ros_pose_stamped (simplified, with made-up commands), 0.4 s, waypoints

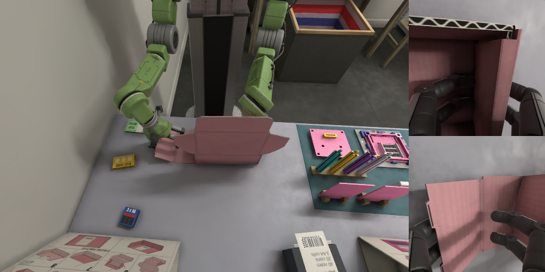R 474 -203 11, 2 33 -95, 5 94 33, 40, tips 18 -28 130, 18 28 131, -18 28 131, -18 -28 130. L 493 107 1, 2 17 -98, 5 98 17, 5, tips 17 12 130, 18 -9 128, -18 -10 128, -18 11 130. Base. Camera 864 -86 661, -55 1 -84, 3 100 -1
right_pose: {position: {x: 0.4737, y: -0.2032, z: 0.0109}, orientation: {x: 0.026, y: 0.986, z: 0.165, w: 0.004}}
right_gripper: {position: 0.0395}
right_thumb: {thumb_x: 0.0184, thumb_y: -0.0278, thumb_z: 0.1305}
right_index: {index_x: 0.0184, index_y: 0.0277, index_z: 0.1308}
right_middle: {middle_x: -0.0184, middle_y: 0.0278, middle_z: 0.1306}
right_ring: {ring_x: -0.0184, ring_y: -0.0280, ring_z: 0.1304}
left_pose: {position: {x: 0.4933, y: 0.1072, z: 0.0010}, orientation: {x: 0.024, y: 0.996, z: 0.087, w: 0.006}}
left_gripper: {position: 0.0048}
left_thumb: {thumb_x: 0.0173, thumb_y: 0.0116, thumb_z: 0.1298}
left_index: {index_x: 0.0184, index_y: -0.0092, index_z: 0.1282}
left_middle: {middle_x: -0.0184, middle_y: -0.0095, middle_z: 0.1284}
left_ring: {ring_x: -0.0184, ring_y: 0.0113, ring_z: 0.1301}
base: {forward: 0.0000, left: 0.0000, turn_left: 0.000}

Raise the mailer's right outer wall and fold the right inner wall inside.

right_pose: {position: {x: 0.4763, y: -0.1791, z: 0.0216}, orientation: {x: 0.029, y: 0.999, z: 0.015, w: 0.002}}
right_gripper: {position: 0.0397}
right_index: {index_x: 0.0184, index_y: 0.0279, index_z: 0.1307}
right_middle: {middle_x: -0.0184, middle_y: 0.0274, middle_z: 0.1304}
right_ring: {ring_x: -0.0184, ring_y: -0.0282, ring_z: 0.1303}
left_pose: {position: {x: 0.4918, y: 0.1092, z: -0.0086}, orientation: {x: 0.024, y: 0.994, z: 0.104, w: 0.003}}
left_gripper: {position: 0.0000}
left_thumb: {thumb_x: 0.0180, thumb_y: -0.0046, thumb_z: 0.1185}
left_index: {index_x: 0.0184, index_y: 0.0148, index_z: 0.1120}
left_middle: {middle_x: -0.0184, middle_y: 0.0145, middle_z: 0.1114}
left_ring: {ring_x: -0.0184, ring_y: -0.0148, ring_z: 0.1107}
